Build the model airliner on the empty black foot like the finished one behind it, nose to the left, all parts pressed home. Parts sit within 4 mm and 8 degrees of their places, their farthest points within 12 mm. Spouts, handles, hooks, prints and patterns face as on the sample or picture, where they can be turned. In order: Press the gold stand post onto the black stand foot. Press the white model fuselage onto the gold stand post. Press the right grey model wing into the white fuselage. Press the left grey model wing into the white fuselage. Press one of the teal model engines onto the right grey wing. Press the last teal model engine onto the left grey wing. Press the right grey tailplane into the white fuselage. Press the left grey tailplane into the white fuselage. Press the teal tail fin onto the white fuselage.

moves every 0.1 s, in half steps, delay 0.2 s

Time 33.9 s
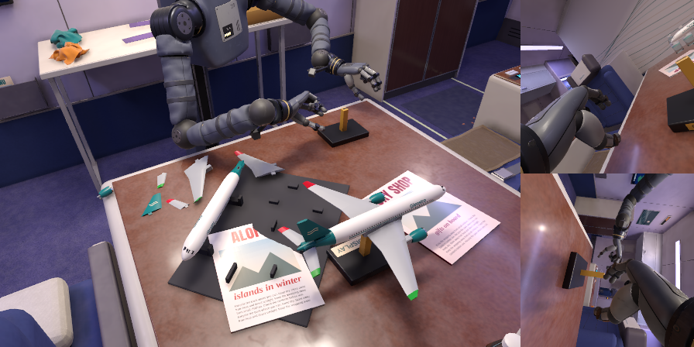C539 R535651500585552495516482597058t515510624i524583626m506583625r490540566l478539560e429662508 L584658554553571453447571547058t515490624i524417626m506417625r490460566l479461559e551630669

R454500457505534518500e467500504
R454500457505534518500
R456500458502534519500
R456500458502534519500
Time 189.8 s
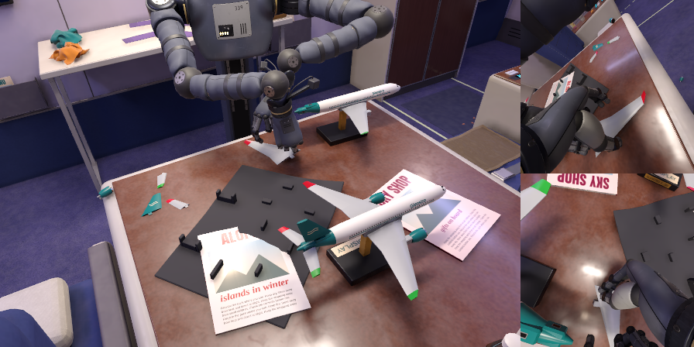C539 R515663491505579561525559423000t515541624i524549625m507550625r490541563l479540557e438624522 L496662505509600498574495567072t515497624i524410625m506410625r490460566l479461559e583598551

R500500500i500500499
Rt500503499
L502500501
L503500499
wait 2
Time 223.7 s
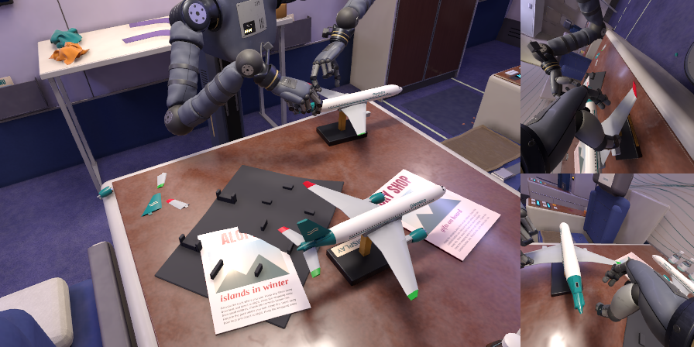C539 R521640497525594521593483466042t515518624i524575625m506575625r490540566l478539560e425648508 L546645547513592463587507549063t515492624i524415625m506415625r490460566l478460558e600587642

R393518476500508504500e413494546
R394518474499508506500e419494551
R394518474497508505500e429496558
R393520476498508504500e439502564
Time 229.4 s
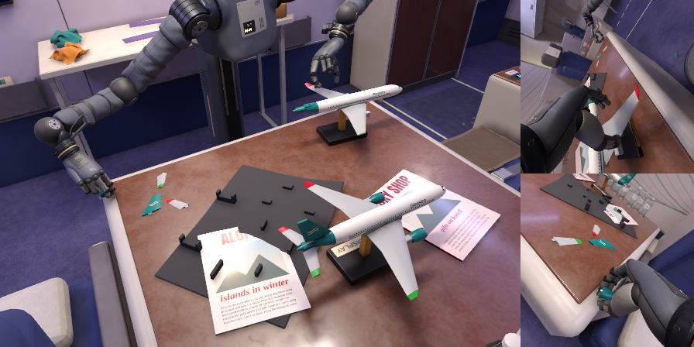C539 R375676461514599505574493433020t515527624i524561626m506563625r491540563l479539557e375639544 L546642547513592463587507549063t515492624i524415625m506415625r490460566l479461560e600586643

R500480500r500500497l500500498
R500470500
R500464500r499500497l500500498
R500464500
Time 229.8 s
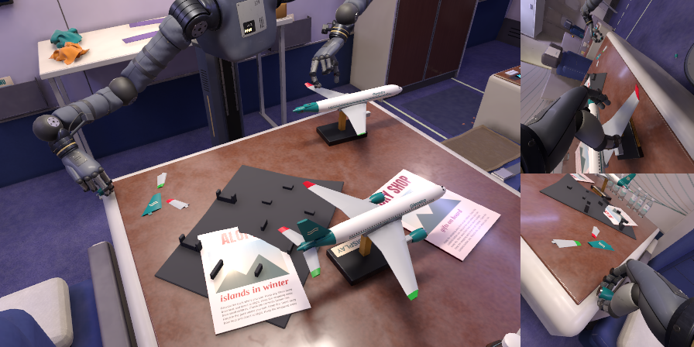C539 R375674461514599505574493433020t515527624i524561626m506563625r491540560l479540554e375639544 L546642547513592463587507549063t515492624i524415625m506415625r490460566l479461560e600586643

R500474500
R500484500r500501499l500501499
R500492500
hold
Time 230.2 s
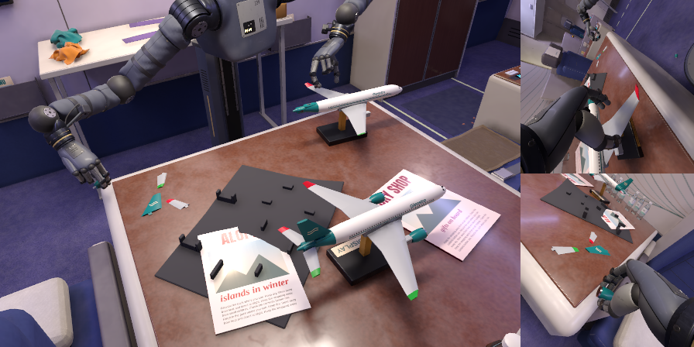C539 R375667461514599505574493433020t515527624i524561626m506563625r490540558l479540552e374637544 L546642547513592463587507549063t515492624i524415625m506415625r490460566l479461560e600586643

Rr500501499l500501499
hold
R502500501 L502498501500498500500t500495500i500504500m500504500
R513498504502502501500r500502499 L504498500499494502500t500492500m500503499
R531494509 L512496499500490504500t500496500m500503500
R557488515504504502500 L521494495498484508500t500493500i500504500m500504500
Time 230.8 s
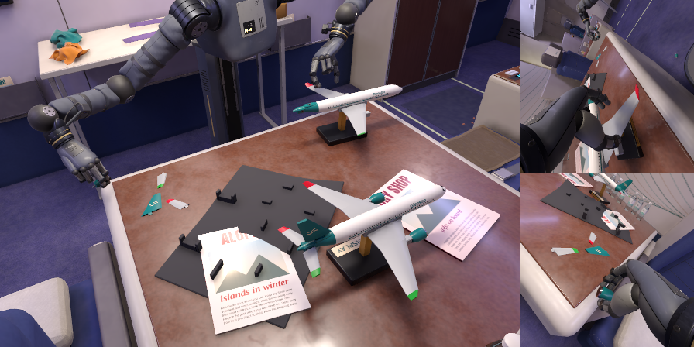C539 R375666461514599505574493433020t515527624i524561626m506563625r490541557l478542551e374637544 L546642547513592463587507549061t515491624i524416625m506415625r490460566l479461560e600586643

R581484518504506502500 L530490493496478512500t500501500i500501500m500501500
R597482521504508504500 L535490493495472515500i500499500
R604482525504508504500 L538488492495468515500
R609480527505508503500 L540488491495468515500i500499500
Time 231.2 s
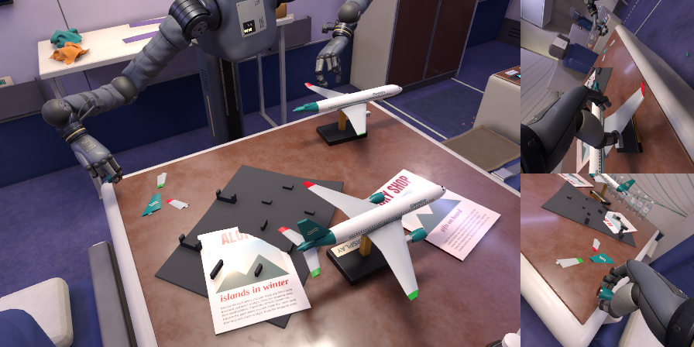C539 R386664464513599507572496431020t515527624i524561626m506563625r490543556l478542551e375640548 L550641546512592463580513558049t515484624i524420625m506420625r490460566l479461560e600586646

R610480526505508503500 L540488491495468515500
R608480525507508504500 L540488491496468516500
R608482525507508504500 L538488490496468516500
R608482525505508503500 L538490490495468515500
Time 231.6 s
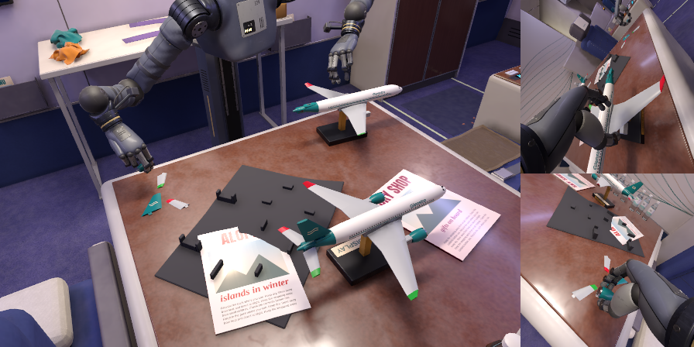C539 R409660469510599510567501426020t515527624i524561626m506563625r490543556l478542551e378644552 L559639545510592462562524575054t515487624i524419625m506419625r490460566l479461560e600588652

R608480525505510503500 L538494490495468515500
R608480525507510504500 L540498491495468515500
R608480525507508504500 L540504491495468515500
R607480526505508503500 L540508491495468515500e497522510
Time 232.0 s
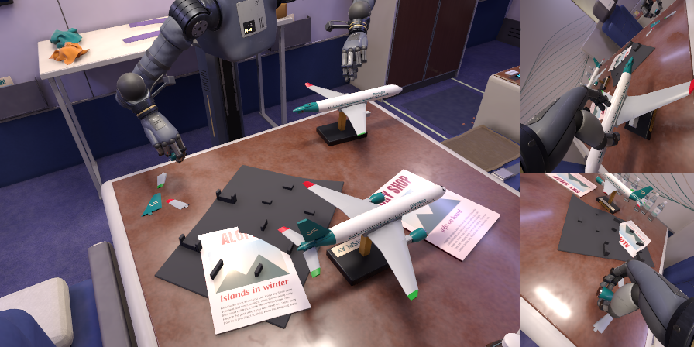C539 R432656475507599514562506422020t515527624i524561626m506563625r490543556l478542551e379645547 L567636542508592461539533586054t515487624i524419625m506419625r490460566l479461560e599591656

R610480526505508503500 L538510490496468516500
R610480526507508504500 L538510492496468516500
R608480525507510504500 L538510492495468515500
R606482526505510503500 L540512491495468515500
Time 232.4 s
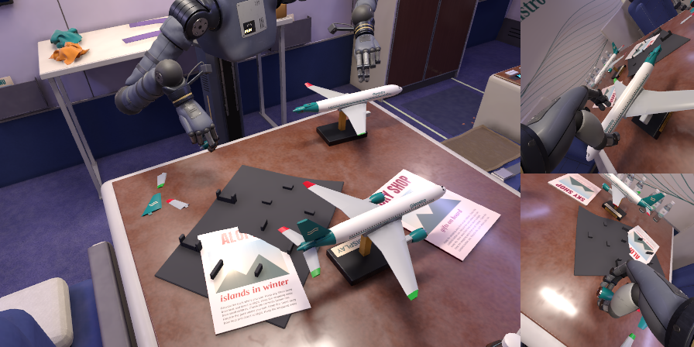C539 R456652481505598518557512419020t515527624i524561626m506563625r490543556l478542551e383642532 L575638541507591460514539591054t515487624i524419625m506419625r490460566l479461560e599595658

R604480525505508503500 L538510492495468515500
R604480525505508503500 L533510492496472513500
R604482525507508504500e602482421 L530508493496474512500
R607482524507508504500e607476428 L525508495497480510500
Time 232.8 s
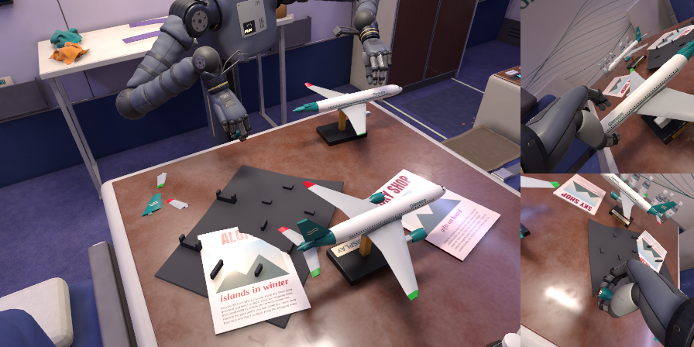C539 R478648487503598522552517416020t515527624i524561626m506563625r490543556l478542551e394635511 L583640539506591458488542590054t515487624i524419625m506419625r490460566l479461560e598602659

R608482525505508503500e612472437 L517504497499486506500
R609480527505508503500e617470449 L508502497
R609478527505508503500e617462458 L503500499500498500500
R610480526507508504500e615454466 L500500500
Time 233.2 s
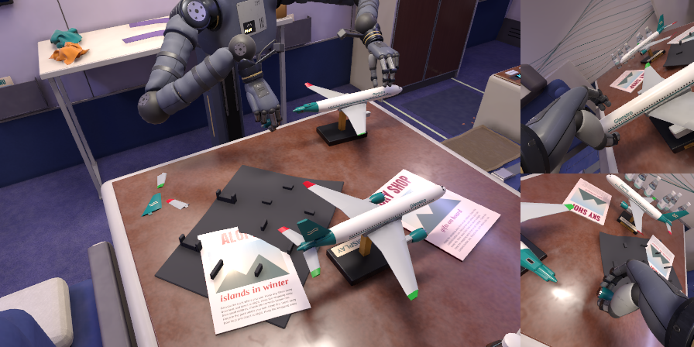C539 R501644492501597526545522414020t515527624i524561626m506563625r490543556l478542551e417630496 L589642537505590458471542586054t515487624i524419625m506419625r490460566l479461560e597606658

R607480526507508504500e611448475
R607480526505508503500e606440484
R607480526505508503500e603434491
R608480525505508503500e603428500
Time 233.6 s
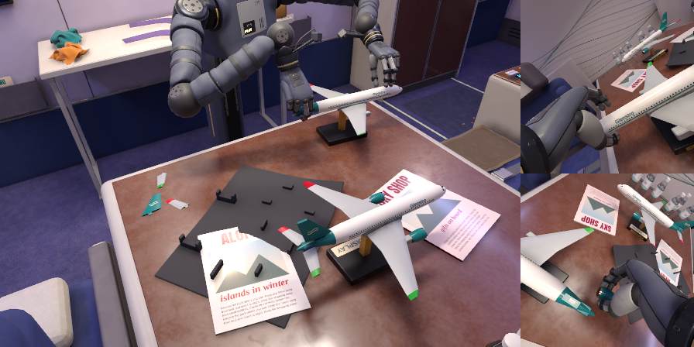C539 R524640498499595530539528412020t515527624i524561626m506563625r490543556l478542551e442621489 L589642537506590458470542586054t515487624i524419625m506419625r490460566l479461560e597606657

R608480525505508503500e604432511
R608480525505508503500e603454526
R607480526505508503500e605470541
R607480526505508503500e607466551
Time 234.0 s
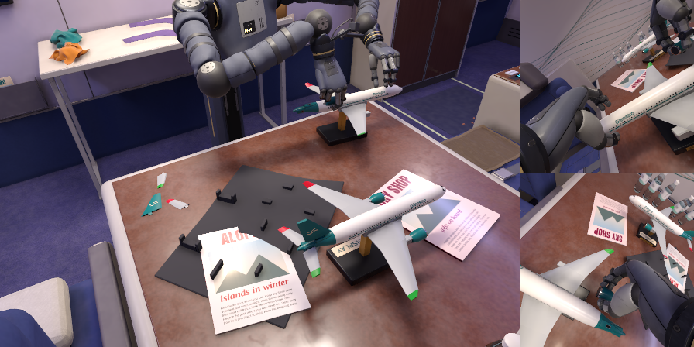C539 R547636504498594534533533411020t515527624i524561626m506563625r490543556l478542551e465606489 L589642537506590458470542586054t515487624i524419625m506419625r490460566l479461560e597606657

R606482526504508504500e601450557
R598494524505508503500e586460561
R586512520504508502500e575478564
R566544515504506502500e557504557
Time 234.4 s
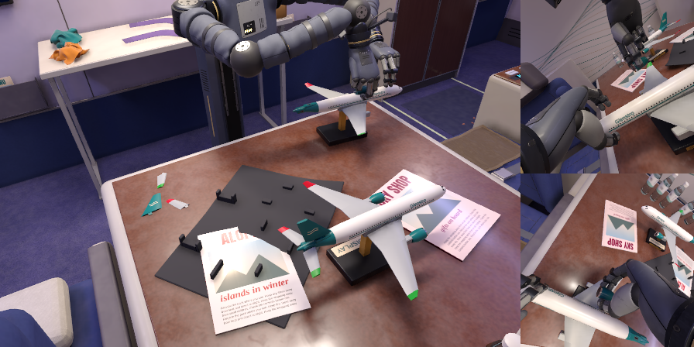C539 R570632510497592538526538411020t515527624i524561626m506563625r490543556l478542551e487597499 L589642537506590458470542586054t515487624i524419625m506419625r490460566l479461560e597606657

R546572511e538520541
R526586506e521520521
R513584502501502498500e509516509
R501562498e496516498
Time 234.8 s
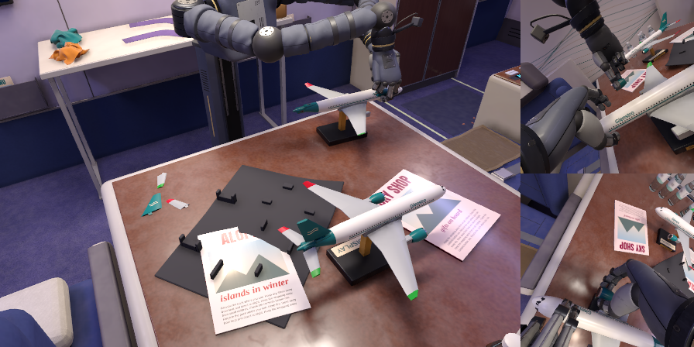C539 R585640514497591541522540411020t515527624i524561626m506563625r490543556l478542551e500596511 L589642537506590458470542586054t515487624i524419625m506419625r490460566l479461560e597606657

R490540497e494514490
R488518496500500500500
R490506497
R493500496
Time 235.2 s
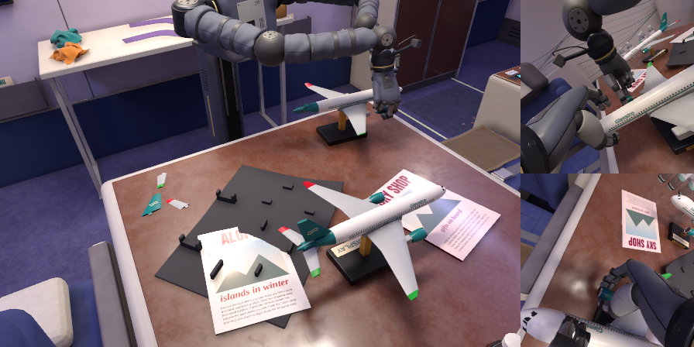C539 R586653513497591541521541411020t515527624i524561626m506563625r490543556l478542551e500599512 L589642537506590458470542586054t515487624i524419625m506419625r490460566l479461560e597606657

hold
hold
hold
hold
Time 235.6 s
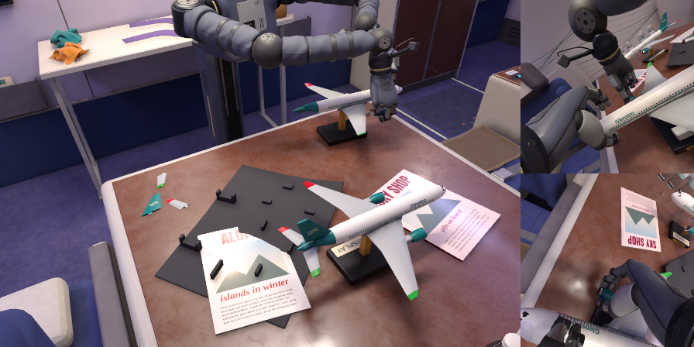C539 R585654513497591541521541411020t515527624i524561626m506563625r490543556l478542551e499599510 L589642537506590458470542586054t515487624i524419625m506419625r490460566l479461560e597606657

hold
hold
L497500501
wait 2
R495498502498500499500
R491496505496500498500t502509498i499493498
R492498503
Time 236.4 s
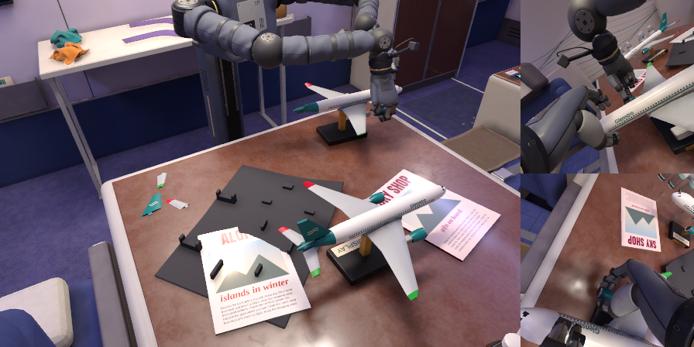C539 R585654513497591541521540411020t515527624i524561626m506563625r490543556l478542551e499599511 L589642537506590458470542586054t515487624i524419625m506419625r490460566l479461560e597606658

hold
hold
hold
R500498500501502498500
R498498499
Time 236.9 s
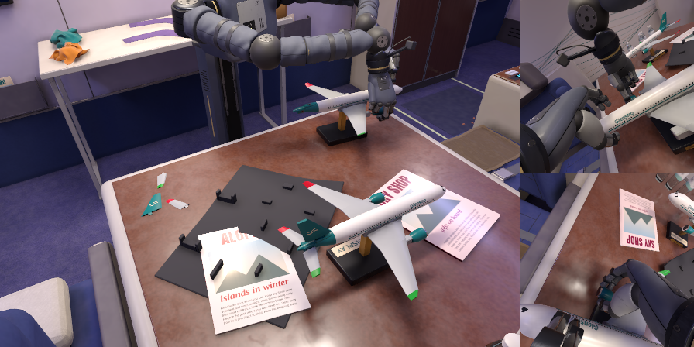C539 R583654513498592539521539410020t515527624i524560626m506563625r490543556l478542551e498600509 L589642537506590458470542586054t515487624i524419625m506419625r490460566l479461560e597606658

hold
R498500499498500499500
R496500498
R494500499
